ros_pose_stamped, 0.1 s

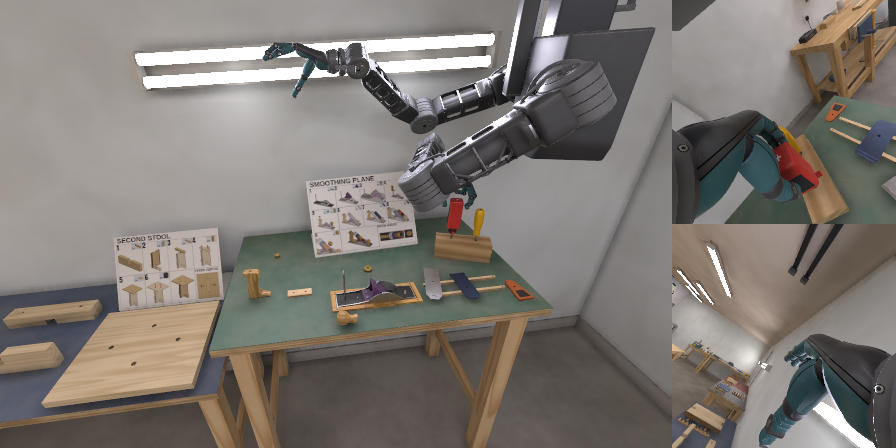R 720 127 648, 75 34 -57, 52 24 82, 96, tips 15 -12 123, 21 106 124, 4 106 125, -13 107 122. L 198 -64 210, 0 4 -100, 100 4 0, 57, tips 14 -10 125, 23 -83 126, 6 -83 126, -10 -41 64. Base. Camera 284 990 680, 29 -83 -47, -95 -30 -5
right_pose: {position: {x: 0.7202, y: 0.1266, z: 0.6481}, orientation: {x: 0.477, y: 0.747, z: 0.390, w: 0.250}}
right_gripper: {position: 0.0960}
right_thumb: {thumb_x: 0.0150, thumb_y: -0.0121, thumb_z: 0.1231}
right_index: {index_x: 0.0211, index_y: 0.1057, index_z: 0.1242}
right_middle: {middle_x: 0.0040, middle_y: 0.1064, middle_z: 0.1253}
right_ring: {ring_x: -0.0125, ring_y: 0.1067, ring_z: 0.1216}
left_pose: {position: {x: 0.1980, y: -0.0642, z: 0.2099}, orientation: {x: -0.691, y: -0.722, z: -0.016, w: 0.014}}
left_gripper: {position: 0.0571}
left_thumb: {thumb_x: 0.0144, thumb_y: -0.0105, thumb_z: 0.1246}
left_index: {index_x: 0.0233, index_y: -0.0826, index_z: 0.1257}
left_middle: {middle_x: 0.0064, middle_y: -0.0826, middle_z: 0.1256}
left_ring: {ring_x: -0.0100, ring_y: -0.0410, ring_z: 0.0638}
base: {forward: 0.0000, left: 0.0000, turn_left: 0.000}

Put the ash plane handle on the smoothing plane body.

right_pose: {position: {x: 0.7202, y: 0.1266, z: 0.6482}, orientation: {x: 0.477, y: 0.747, z: 0.391, w: 0.250}}
right_thumb: {thumb_x: 0.0149, thumb_y: -0.0120, thumb_z: 0.1231}
right_index: {index_x: 0.0211, index_y: 0.1056, index_z: 0.1242}
right_middle: {middle_x: 0.0039, middle_y: 0.1063, middle_z: 0.1253}
right_ring: {ring_x: -0.0126, ring_y: 0.1067, ring_z: 0.1216}
left_pose: {position: {x: 0.1979, y: -0.0642, z: 0.2100}, orientation: {x: -0.691, y: -0.722, z: -0.016, w: 0.014}}
left_gripper: {position: 0.0561}
left_thumb: {thumb_x: 0.0154, thumb_y: -0.0115, thumb_z: 0.1246}
left_index: {index_x: 0.0234, index_y: -0.0824, index_z: 0.1257}
left_middle: {middle_x: 0.0065, middle_y: -0.0830, middle_z: 0.1257}
left_ring: {ring_x: -0.0100, ring_y: -0.0404, ring_z: 0.0663}
